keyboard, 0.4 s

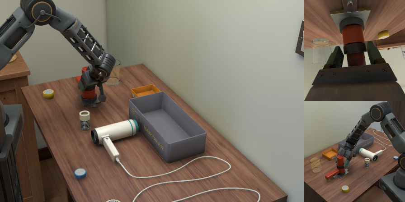R -236 836 1519, -40 74 54, -81 -1 -59, 66. Base. Camera 919, 1 51 86, 100 -3 0

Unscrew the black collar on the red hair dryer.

> a8 s3 k1 e34
